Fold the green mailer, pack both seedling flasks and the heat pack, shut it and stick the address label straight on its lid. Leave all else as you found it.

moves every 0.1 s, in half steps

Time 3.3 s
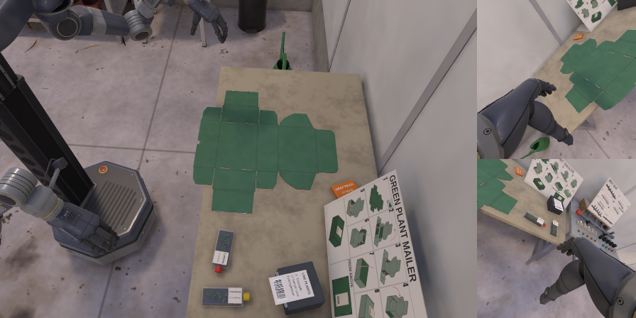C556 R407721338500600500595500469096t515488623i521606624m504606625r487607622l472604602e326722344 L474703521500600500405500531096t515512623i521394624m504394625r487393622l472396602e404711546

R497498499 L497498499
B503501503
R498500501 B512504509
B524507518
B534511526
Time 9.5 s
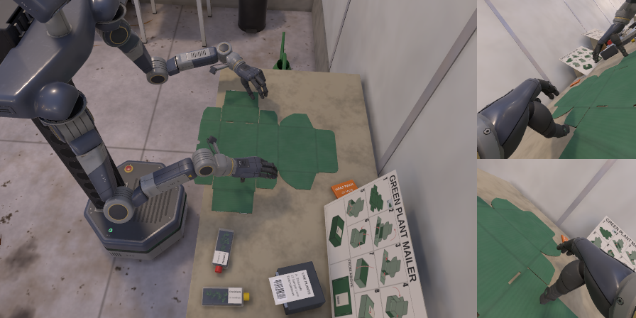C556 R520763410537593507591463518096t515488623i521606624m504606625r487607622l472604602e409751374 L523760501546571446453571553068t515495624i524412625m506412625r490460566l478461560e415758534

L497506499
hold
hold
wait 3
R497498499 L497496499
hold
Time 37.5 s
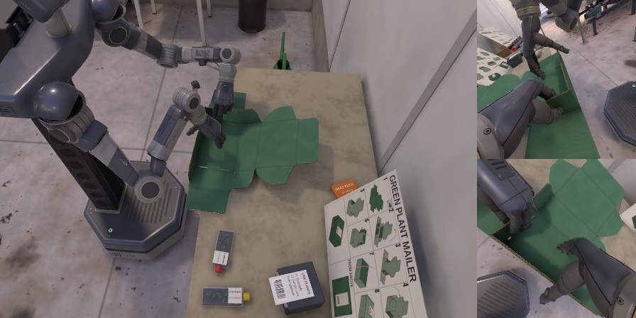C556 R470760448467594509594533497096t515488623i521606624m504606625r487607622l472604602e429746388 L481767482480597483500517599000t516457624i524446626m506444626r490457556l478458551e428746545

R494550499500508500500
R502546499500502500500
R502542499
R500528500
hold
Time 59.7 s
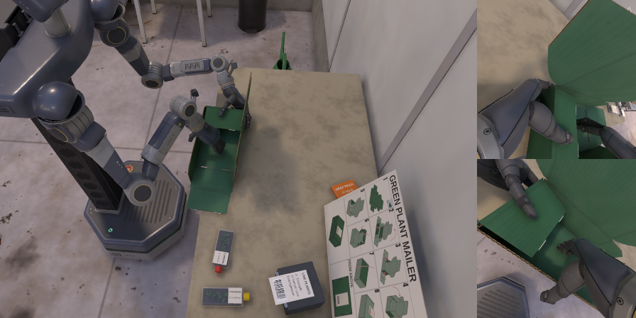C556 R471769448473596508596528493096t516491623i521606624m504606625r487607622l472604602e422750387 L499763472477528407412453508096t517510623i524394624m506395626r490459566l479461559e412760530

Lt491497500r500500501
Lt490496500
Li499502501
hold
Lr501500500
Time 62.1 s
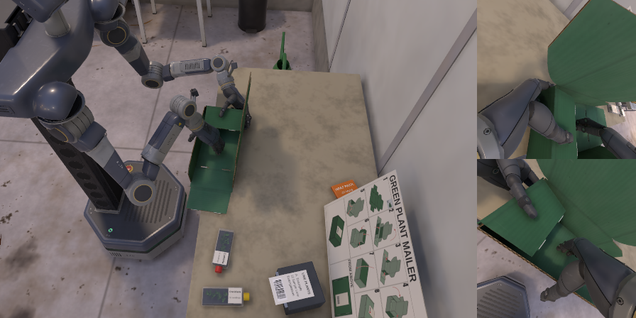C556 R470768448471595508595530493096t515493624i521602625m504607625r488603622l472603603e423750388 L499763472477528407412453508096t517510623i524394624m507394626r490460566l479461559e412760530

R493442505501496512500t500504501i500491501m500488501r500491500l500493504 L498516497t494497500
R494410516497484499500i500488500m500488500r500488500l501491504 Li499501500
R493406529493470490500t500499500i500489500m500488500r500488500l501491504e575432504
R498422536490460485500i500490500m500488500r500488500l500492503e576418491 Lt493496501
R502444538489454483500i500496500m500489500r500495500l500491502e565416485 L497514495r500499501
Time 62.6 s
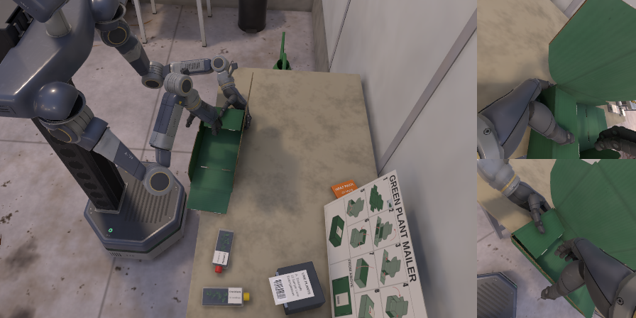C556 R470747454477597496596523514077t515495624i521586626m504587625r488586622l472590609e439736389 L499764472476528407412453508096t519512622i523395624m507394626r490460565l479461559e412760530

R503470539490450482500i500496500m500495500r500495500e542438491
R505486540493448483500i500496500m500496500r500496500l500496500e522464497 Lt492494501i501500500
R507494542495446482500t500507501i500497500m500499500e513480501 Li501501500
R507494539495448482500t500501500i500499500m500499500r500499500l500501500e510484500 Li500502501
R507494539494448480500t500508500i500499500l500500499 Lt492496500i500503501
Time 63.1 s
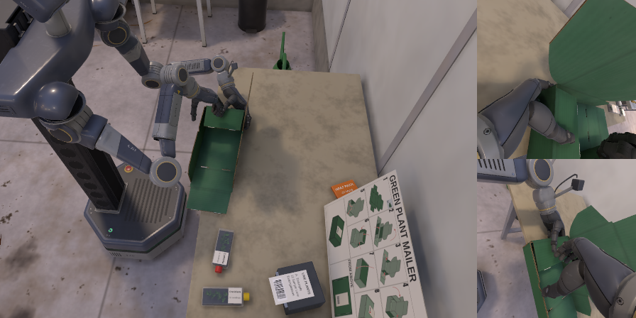C556 R473744465500598482581511558069t515498625i521582626m504582625r488582622l472585609e447725388 L499764472476528407412452508096t520511623i524395624m507394626r490460566l479461559e412760530

R507496539494448480500t500509500i500497500m500497500r500497500l500497500 Li500504501
R505498535493448478500t500510500 Lt492496500i500505501
R503504532494450477500t500509500r500498500 Li500504501
R504506531495450475500t500502500i500497500m500498500 Li499503501
R505508528496450473500t501512499i500492499m500495499e496496483 Li499504501
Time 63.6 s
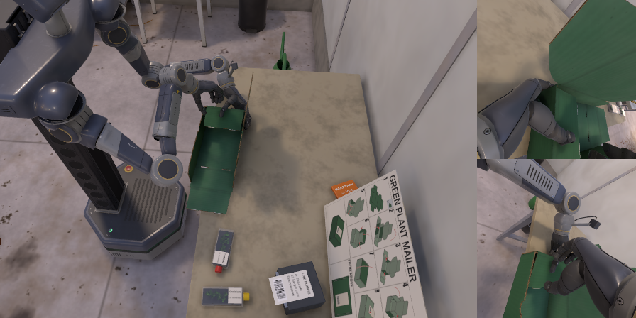C556 R476744475530594482545502589053t515510625i521578626m504578625r488579622l472581609e448723388 L499764472476528407412452508096t520510622i524399625m507394626r490460566l479461559e412760530

R504508527496450473500t500503500i500500499m500500499e495496479
R504514524496454476500t500504500i500501500m499500500r500498500l500499500e494500480 Li499506502
R502528518498466482500m500501501 Li499504501
R503540508499480488500r500498500l500498500 Li499505501
R501550502t500507499i500496500m500498500
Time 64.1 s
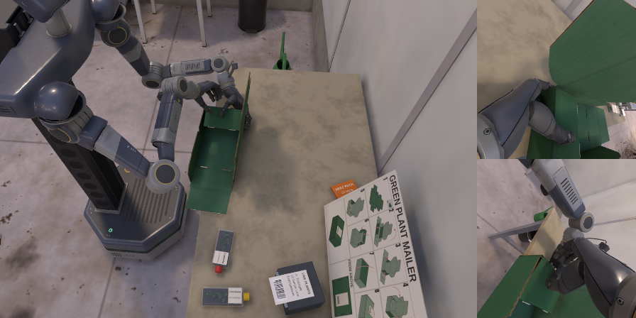C556 R478751480550586492515500599046t515516625i521577625m504577626r488577622l472580609e445724383 L499764472476528407412452508096t521510622i523403626m507394626r490460566l479461559e412760530

R502554499t500501500i500499500m500499500 Li500503501
R503554498500500500500 Li500502501
R501548497t500504500i500495500m500495500r500495500l500496500 Li500503501r499500500
R500534500t501505500i500495500 Li500503501
R501522502t502500500i500495500m500495500r500495500l500496500
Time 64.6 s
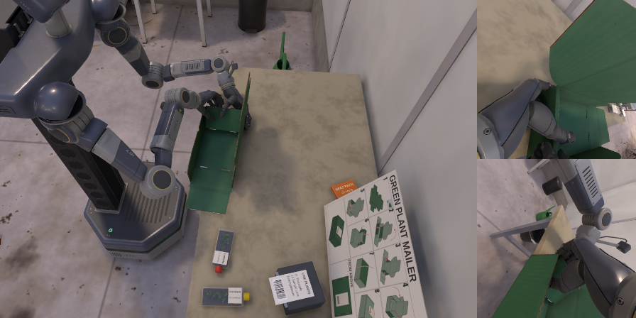C556 R478762480550586492515500599036t513521624i521571625m504572625r488573622l472576609e441731382 L499764472477528407412452508096t521510622i524400626m507394626r489460566l479461559e412760530

R501516502t502504499i500499499m500500499r500495500l500494500
R501514502t502506499i500499499m500500499 Li499504501
R501512504t502509499i500498500m500499500r500496500l500495500 Lr501500500
R501510504 Li499503500
R501510504t502505500r500498500 L496508498i500502500
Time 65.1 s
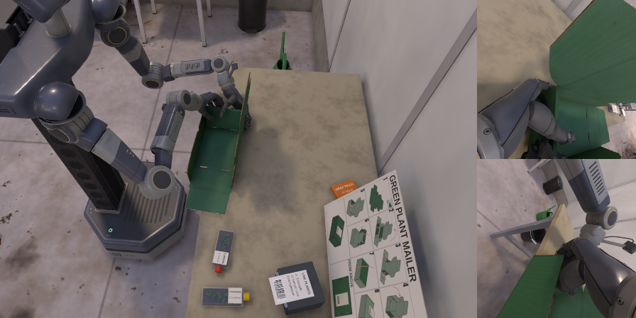C556 R479765481550586492515500599029t514526623i521568625m504570625r488567622l472569609e440732383 L499764472476528407412452508096t520510622i523401626m507394626r490460566l479461559e412760530

R499508506t502505500i500497500m500498500r500498500l500498500 L496504498i500501500
R499506506t502507499i500496499m500497499r500497500l500498500 L498500497
R501506504t502508498i500496499m500496499r500497500l500497500 L498498497
R501506504t502510498i500496499 Lr500501499
R500508507t502510498m500498500 Li500503501
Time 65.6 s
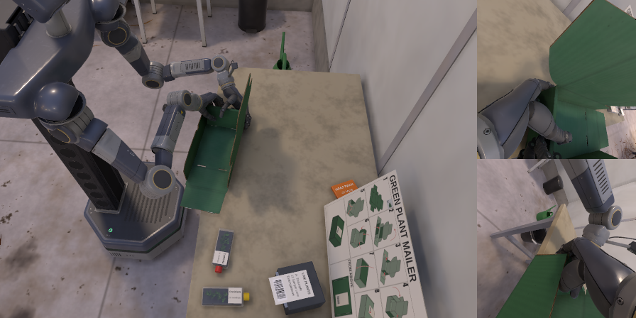C556 R479767481550586492515500599022t514528623i521564624m504566624r488563622l472565609e440733384 L498763471476527407412452509096t515508623i523400626m507394626r490460566l479461559e412760530

R502508506t502510498i500497500m500498500
R502508506t503512498 Lr499500500
Rt503513497i500496499 L497504499
Rt503514497
Rt504515496i500495498m500499499 Lt498499501
Rt504516495
Rt504517495i500494498 Lt498498500r500499501
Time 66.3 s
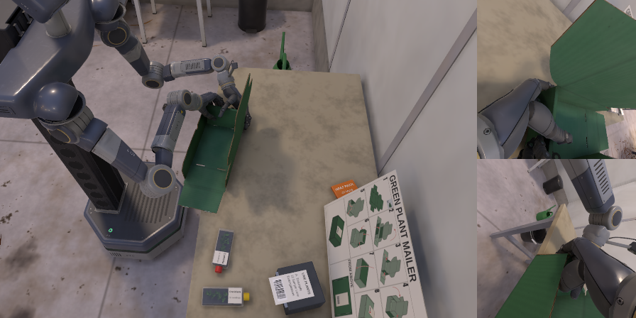C556 R479767482550586492516501599020t513529623i521563624m504564623r488563622l472565609e440733385 L498763472476527407412453509096t515510623i524400626m507394626r490460566l479461559e412760530

Rt504518495i500493498m500499500
Rt504518495m500498500
Rt504519495i499492498
Rt504520493i499491497
Rt504521493m500498499
Rt504522493i500490497m500497499 Li499503500
Rt505523493i500489497
Rt505524492 Li499503501r501500501
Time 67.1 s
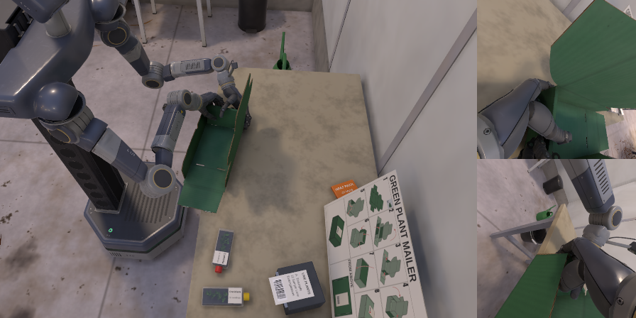C556 R479767482550586492516500599019t513530623i521563624m504563624r488563622l472565609e440733385 L498763472476527407412453509094t515507623i523402626m507394626r490460566l479461559e412760530

Rt505525491i500488496 Li499504501
Rt505526490m500496498
Rt505527490i500487495 Li499503501
Ri499486495 Li500503501
Rt505528489m501495498 Li500503501r499500501
Rt506529488i499485495 Li500503500
Rt506530488 Lt498499500
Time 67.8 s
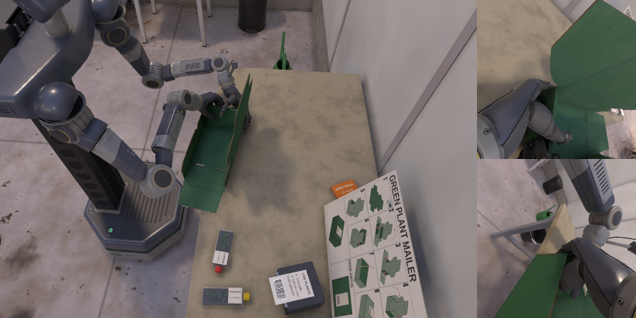C556 R479767482550586492516500599018t513531623i520563624m504563624r488563622l472565609e440733385 L499763472476527407412453509094t515507623i523403626m507394626r490460566l479461559e412760530

hold
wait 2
Li499502501
hold
Li499503501
Li499505501
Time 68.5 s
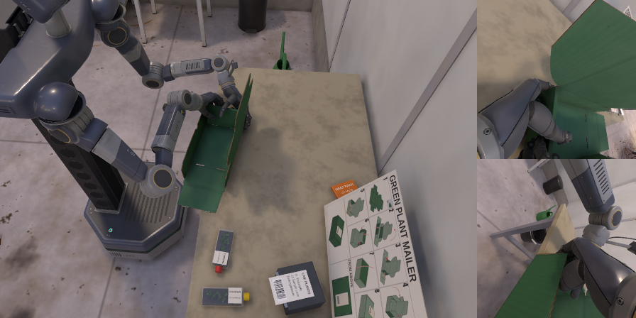C556 R479767482550586492516500599018t513531623i520563624m505563624r488563622l472565609e440733385 L499763472476527407412453509094t515507623i523402626m507394626r490460566l479461559e412760530

hold
Lt499500500
hold
Li500504501
hold
hold
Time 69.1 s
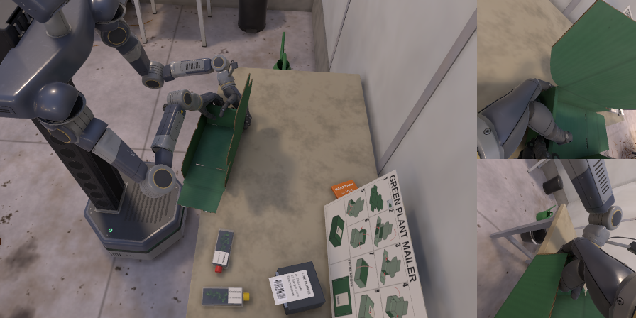C556 R479767482550586492516500599017t513531623i520563624m505563624r488563622l472565609e440733385 L499763472476527407412453509094t516508623i523403626m507394626r490460566l479461559e412760530

L496512498i499503501
Rt505522492i500489496m500496499r500499500 L496520498
Rt505517495i500491497m500498499 L496526498i499502500
Rt504514497i500493498 L496532498r501499500
Rt504511497i500493498m500499499 L498536497t492498501i499501500
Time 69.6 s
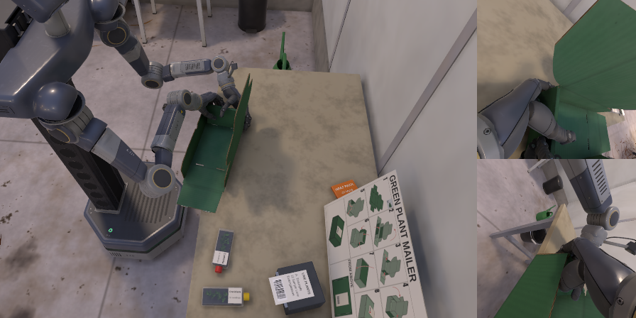C556 R479767482550586492516500599018t514530623i521564624m504564624r488563622l472565609e440733385 L498764472476527407412453509096t524510622i524404626m507394626r490460567l479461559e412760530

Rt504510498i500494499 L498538497t489497501i499502501
Rt504509498i500495499m499500500 L497536495t488495501r499500500
Rt504508498 L497534495497500499500t486493502i498501500
Rt504508498i500496498
Rt504507499 Lt484493502i498501500
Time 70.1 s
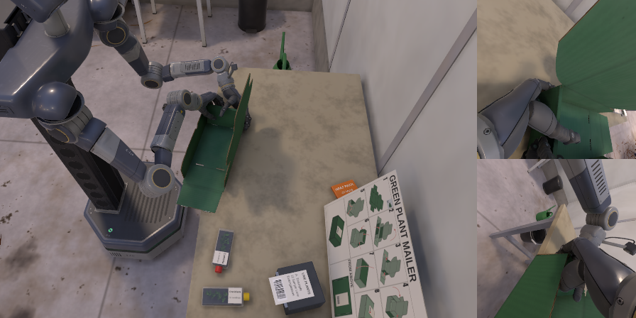C556 R479767482550586492515500599020t513530623i521564625m503564624r488563622l472565609e440733385 L499766472477528407412453508096t529514621i523402626m507394626r490459566l479461559e412760530

Ri500497499m501501501 Lt483492502i498501500
Rt504507499
Lt482494501
Rt504506499 Lt482494501
L498532494i499502501
R501508502 Lt482494502i499503501
Lt482495501
hold
Lt482491502
hold
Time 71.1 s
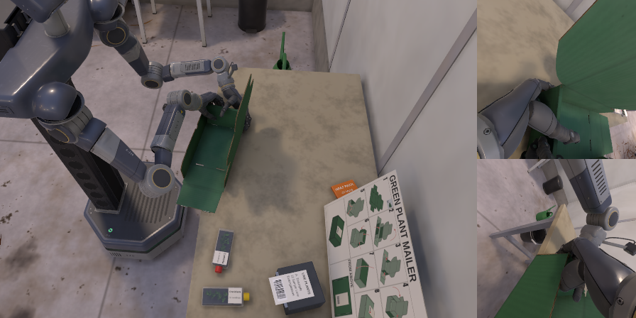C556 R479767482550586492515500599020t513529623i521564624m504565625r488563622l472565609e440733385 L499766472477529407412453507096t529513622i523400626m507394626r490459566l479461559e412760530

hold
Li500503501
hold
hold
hold
Li499504501
hold
Lt481493501
Li499503500
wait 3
Li499502501
Li499503501
Lt482494502
Li498505501
Lt482492502i498505502
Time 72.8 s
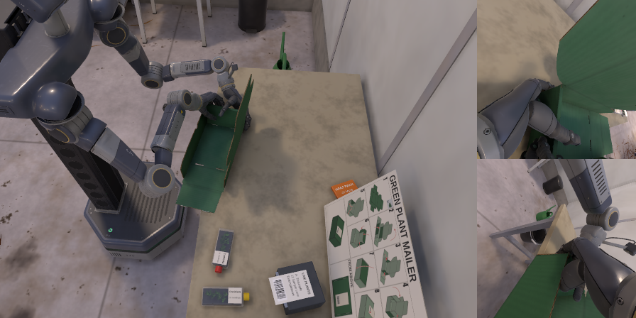C556 R479767482550586492515500599021t513529623i521564624m504565625r488563622l472565609e440733385 L499766472477529407413452507096t528517621i523402626m507394626r490459566l479461559e412760530

Lt481491502i499505502
Li499504501
hold
Li499506501
Rt504506499 Lt482492501i499505501
Li499504501
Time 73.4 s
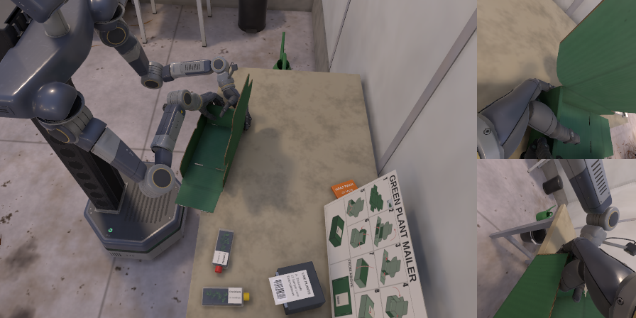C556 R479767482550586492516500599021t514529623i521564624m504565625r488563622l472565609e440733385 L499766472477529407412452507096t528514622i523398626m507394626r490459566l479461559e412760529

Li499503501
Lt482493501
Lt483494501i499501500
Lt483494501i499501500
Lt484494501i499501500
Lt484494501i499500500
Li499499500
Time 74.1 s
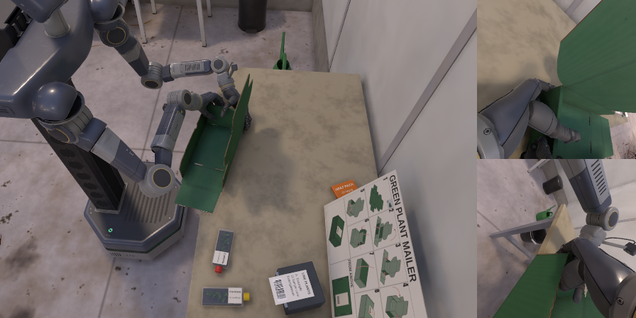C556 R479767482550586492516500599021t514529623i521564624m504565625r488563622l472565609e440733385 L499766472477529407412453507096t530512622i523397625m507394626r490459566l479461559e412760529

Lt483496501
Li499499500
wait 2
Li500499500
Lt481495502
hold
Lt481494502
Lt481491502
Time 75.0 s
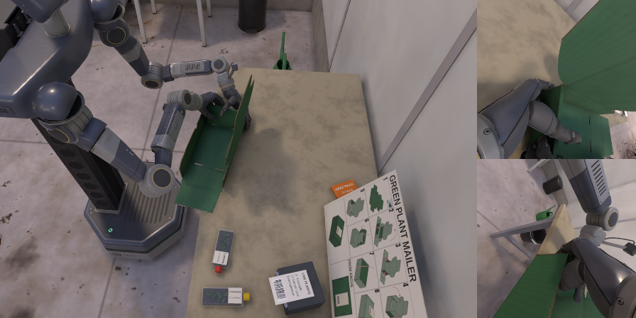C556 R479767482550586492516500599021t514529623i521564624m504565625r488563622l472565609e440733385 L499766472476528407413452507096t531513622i523394624m507394626r490459566l479461559e412760530

Lt480492502
hold
Lt481494501
hold
hold
hold
Lt480495501
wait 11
R503502501500500500500 Lt479495501
hold
Rt503508499i500494499m500498500r500498500l501498500
hold
R503502501
Rt502508498r500497499
Rr500498499
hold
Rt502507498i500495498
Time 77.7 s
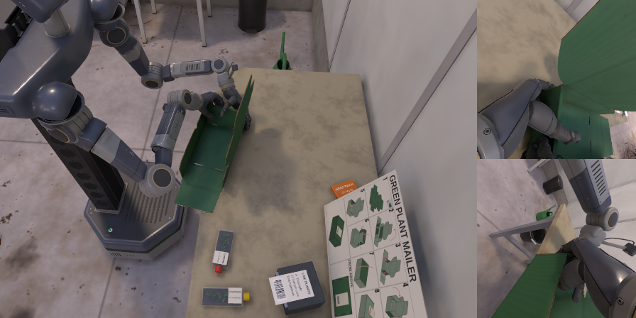C556 R479766482550586492515501599020t515529624i521564625m504564625r488562622l473563609e440733385 L499766472476528407413452507096t530513622i523394624m507394626r490459566l479461559e412760530

R502502499t501503500i500498500r500499500 L497520495
Rt500499500i500501500m500501500r500501500 L498508497
Rt500498500i500502500m500502500r500502500l500502500 L496496498t481494501
Rt500497500i500503500m500504500r500503500l500504500 L496488501t486495501
R497504499503506515500t500497500i500504500m500504500r500504500l500505500 L494490502t488496500
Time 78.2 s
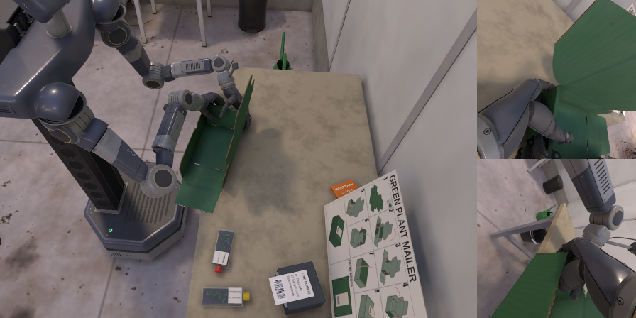C556 R480767482549587492516501599027t514525624i521567625m504567625r487564622l473566610e440733385 L499763472476528407413452508096t515508623i523394624m507394626r490459566l479461559e413760530

R493506500508516533500t500496500i500504500m500505500r500509500l500509500 L495494503i501500500
R493512497510516539500t501497500i500503500
R496518498509510538500t501500500i500499500m500499500r500498500l500498500 Lt497499500r500501500
R499514498505504525500i500496500m500496500l500496500 Lt499500500
Rt501501500i500501500r500494500l500496500 Lt500500501
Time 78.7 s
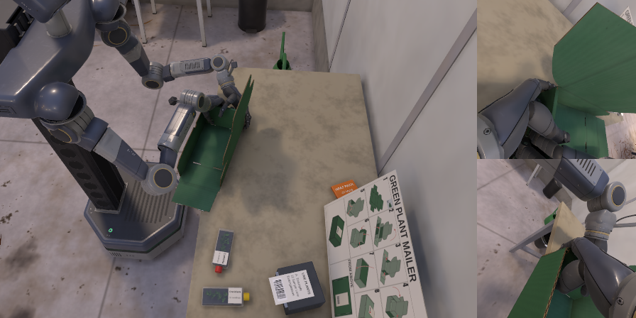C556 R478770482521598495525500597032t514521624i521569625m504568625r487568622l473569610e441733386 L498762472476527407412453509096t511507623i524394624m507394626r490460566l479461559e412760529

Rt501503500i500499500m500501500r500498499l499497500 Lt501500500
Rt502518496i500492498m500498499r500497499 Lt501499500
Rt504531491i499485496m500493498r501495498 Lt501499500
Rt504533487i499482494m500490496r501494498
R501502497501502502500t503527489m500490496r501493498l500498499
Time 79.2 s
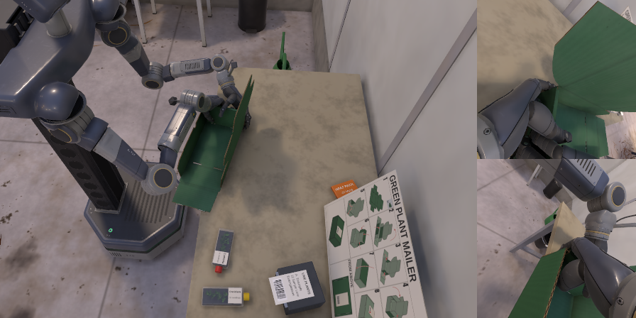C556 R478770482521598494525500597019t515532622i520566625m504567624r488566621l472567610e441733386 L498763472476527407412453509096t515508623i524394624m507394626r490460566l479461559e412760529

R502502499t503528489i500481494m500488496l500496499 Lt499500500
R500500500i500481494l500496500
R500500500t503527489i500481494m501489497l500496500
R500500500i499481494m501489497r500495499
R501500502 Lt498499500
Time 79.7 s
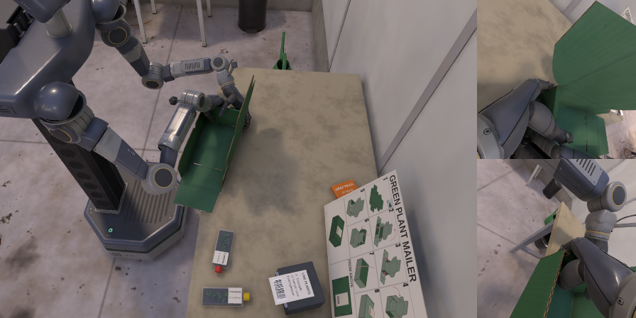C556 R478771483521598495525500597010t515536622i521561624m505562624r488562621l473563609e441733387 L498762472476527407412453509096t517509623i524394624m507394626r490460566l479461559e412760529

Rt503526489i499482494m500489497r500495499l500497499 Lt497498500
R501500502
Rt504526488i499482493m500490496r500495499l500498500
Rt504524489m500490496 Lt496499500
hold
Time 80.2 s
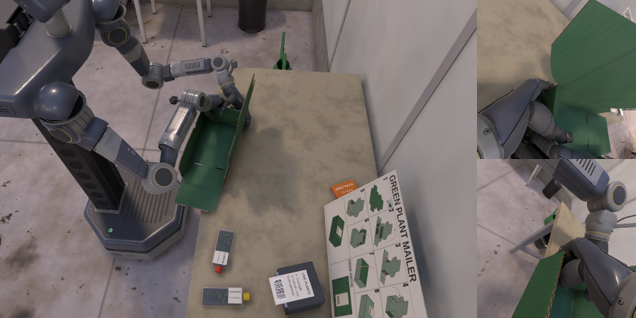C556 R478771483521598495525500597004t515539622i522558624m504558624r487559621l474560609e441733387 L498762472476527407412453509096t517509623i524394624m507394626r490460566l479461559e412760529

Rt503525488i498483493r501496499l500498500
Lt496498500
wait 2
Rt504526488m501490496r500495499l499498499 Li499500500
hold
Lt496499500
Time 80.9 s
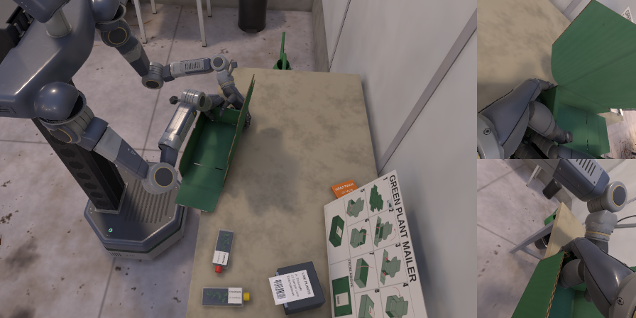C556 R478771483521598495525500597004t514539622i520557624m505558624r487558621l473558608e441733387 L498762472476527407412453509096t517508623i523394624m507394626r490460566l479461559e412760529

hold
Rm500490495r501494498
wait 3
Li501501501
hold
Rt503521491i500487495m500491496r500495498l500499500 L497508499
Rt502517494i500489497m500493497r500496499 L497516499
Rt502514495i500490497 L496522498
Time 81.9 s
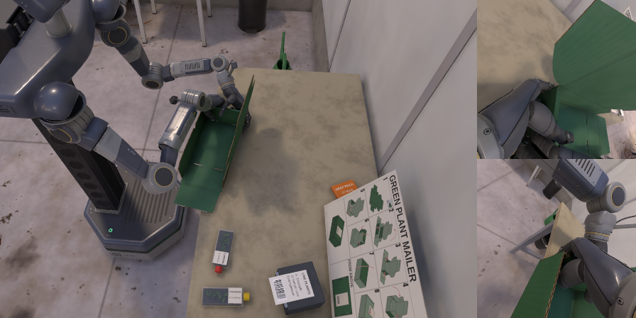C556 R478770483521598495525500597004t515538623i521557625m505558624r487558621l473558608e441733387 L498763472476527407412453509096t519510622i525395625m507394626r490460566l479461559e412760529

Rt501512496i499491497m500494498 L496528498i499500500
Rt501511496i499492497l499500500 L496532498
Rt501510497i499493497m500495498 L497536495t490497501i498500500
Rt501509497 L497536495t484495501i498500500
Ri500494498
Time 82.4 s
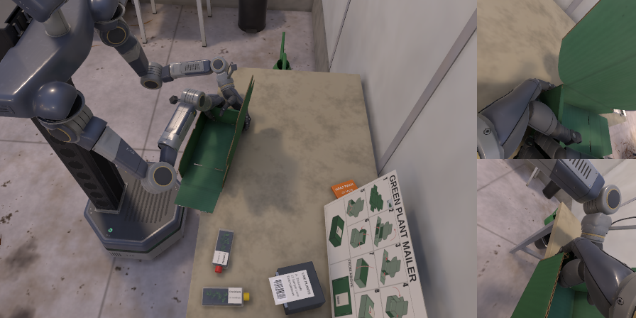C556 R478770484521598495525500597005t514537623i521557625m504557624r487557621l473558608e441733387 L498766472477528407413452508096t533515621i523395624m507394626r490460566l479461559e411760529

Rm500496498 Li499500500
Rt500509497r500497499 L497528492
Rt500508497 Lt478493502
hold
Ri499495498r501497499 Lt477493502i501500500
hold
Lt476492502
hold
Lt476492502
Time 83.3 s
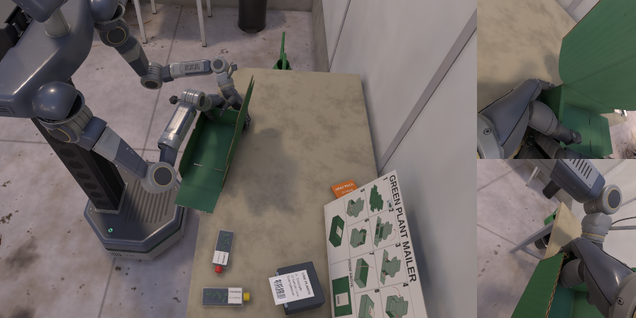C556 R478770484521598495525500597005t514537623i521557625m504557624r488557621l473558608e441733387 L498766472477528407413452507096t532515621i524394624m507394626r490460566l479461559e412760529

hold
Lt476491502
hold
Lt476490502
Lt476491502
Lt476490502
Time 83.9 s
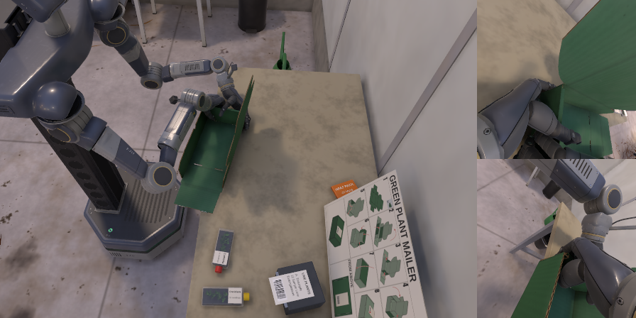C556 R478770484521598495525500597006t514537623i521557625m504557624r488557621l473558608e441733387 L498766472477528407413451507096t531516621i524394624m507394626r490460566l479461559e412760529

hold
Lt476490502
Li499500500
hold
hold
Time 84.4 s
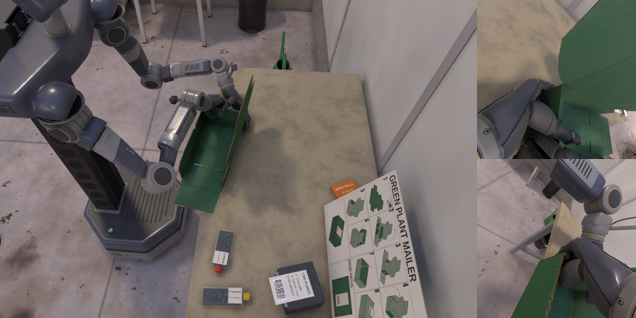C556 R478770484521598495525500597006t514537623i521557625m504557624r488557621l473558608e441733387 L498766472477528407413452507096t530516621i523394624m507394626r490460566l479461559e412760529

Lt477491501
hold
Li501501500
Lt478492501
Lt479492501
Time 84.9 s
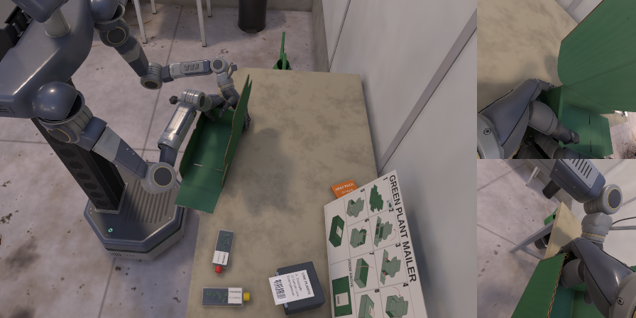C556 R478771483521598495525500597006t514537623i521557624m504557624r488557621l473558608e441733387 L498766472477529407413452507096t528514622i524396625m507394626r490460566l479461559e411760529

Lt480492502
Lt481492502i500498500
Lt481492501i500497499
hold
Li500499500
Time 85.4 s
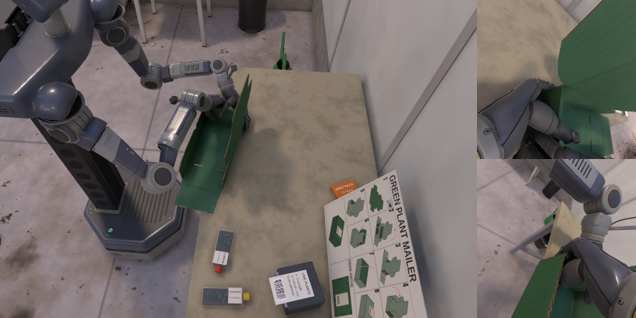C556 R478771483521598495525500597006t514537623i521557624m504557624r488557621l473558608e441733387 L498766472477529407413452507096t529513622i524393624m507394626r490460566l479461559e411760529

Lt482493502
Lt481494501
Lt482494502
Lt482492502
Lt482493502
hold
hold
Lt479495502
hold
Lt479494502
Lt479493502
Lt478493502
hold
hold
Lt477494502
hold
hold
Lt477491502
Lt477491502i500498499
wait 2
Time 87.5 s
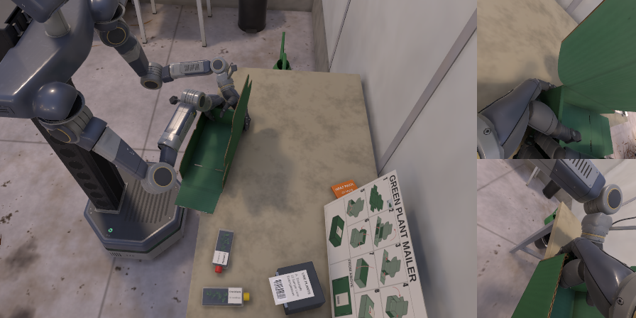C556 R478771483521598495525500597006t514536623i520557624m504557624r488557621l473558608e441733387 L498766472477529407413452507096t532513622i524395624m507394626r490460566l479461559e411760529

Rt501518493i500491497m500494497 L498518497
Rt503529487i500485494m501491496r500496498l500499500 L498508497
Rt503530486i499485494m501490496 L498502497
R497500499500498500500 L496498498495500496500
R494500499500492500500t503530486i499485494l500499500 L493500505495494496500t485495501
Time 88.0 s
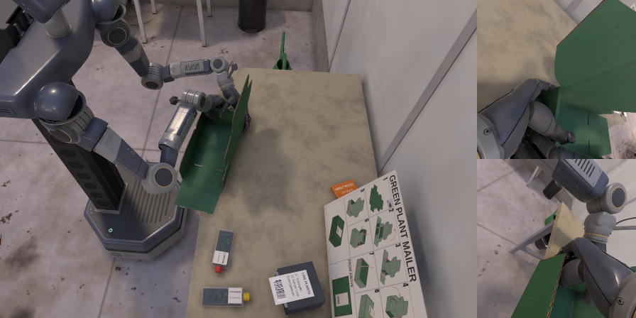C556 R478771483521598495524500597004t514538623i520556624m505556624r487557621l473557609e441733387 L498764471477528407413452506096t520510623i524395625m507394626r490460566l479461559e412760529

R492500498500488500500i500484493 L492504510495488496500t487496500i500497499
R492500498500486500500m500490495 L491506511497484495500
R491500497500484500500 L491508511498484497500
R492500496500484500500 L491508511498484497500t490497500i500501500
R492500496500486500500e504490492 L492508510498486497500t491497500
